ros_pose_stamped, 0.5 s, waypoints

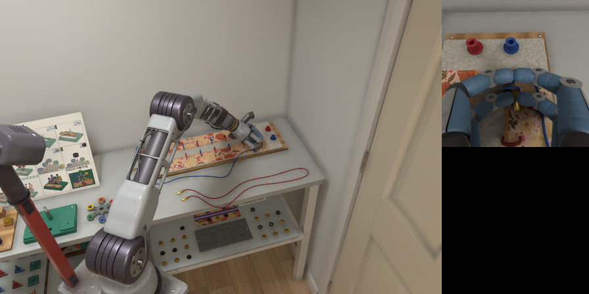R 1087 -16 35, 50 -50 -71, -70 -72 2, 0, tips 18 -8 130, 18 5 130, -18 9 131, -18 -10 131. Camera -12 -548 1082, 62 41 -66, 51 -86 -5
pose: {position: {x: 1.0866, y: -0.0156, z: 0.0345}, orientation: {x: 0.858, y: -0.344, z: 0.352, w: 0.150}}
gripper: {position: 0.0000}
thumb: {thumb_x: 0.0184, thumb_y: -0.0079, thumb_z: 0.1300}
index: {index_x: 0.0184, index_y: 0.0051, index_z: 0.1297}
middle: {middle_x: -0.0184, middle_y: 0.0088, middle_z: 0.1306}
ring: {ring_x: -0.0184, ring_y: -0.0101, ring_z: 0.1309}

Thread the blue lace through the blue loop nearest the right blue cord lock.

pose: {position: {x: 1.0781, y: -0.0053, z: 0.0430}, orientation: {x: 0.858, y: -0.344, z: 0.352, w: 0.151}}
gripper: {position: 0.0004}
thumb: {thumb_x: 0.0184, thumb_y: -0.0069, thumb_z: 0.1293}
index: {index_x: 0.0184, index_y: 0.0038, index_z: 0.1284}
middle: {middle_x: -0.0184, middle_y: 0.0046, middle_z: 0.1285}
ring: {ring_x: -0.0184, ring_y: -0.0055, ring_z: 0.1285}
